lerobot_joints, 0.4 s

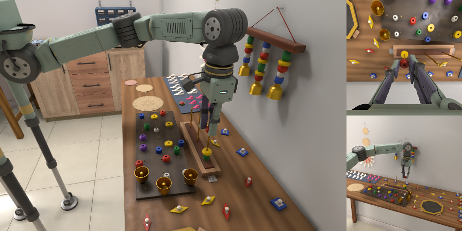R joints -3 105 87 67 77 98 115, 757 -321 147, 0 0 -100, 0 100 0, 23. Torso joints 526. Base. Camera 564 -737 468, 18 82 -54, 98 -21 1
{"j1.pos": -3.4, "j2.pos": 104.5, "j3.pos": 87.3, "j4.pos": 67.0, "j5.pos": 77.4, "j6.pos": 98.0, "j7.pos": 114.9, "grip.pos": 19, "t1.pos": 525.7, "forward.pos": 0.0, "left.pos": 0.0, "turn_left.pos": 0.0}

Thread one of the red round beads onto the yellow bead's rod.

{"j1.pos": -4.2, "j2.pos": 102.3, "j3.pos": 88.7, "j4.pos": 69.2, "j5.pos": 78.8, "j6.pos": 95.6, "j7.pos": 114.1, "grip.pos": 17, "t1.pos": 525.6, "forward.pos": -0.1, "left.pos": -0.2, "turn_left.pos": 0.0}
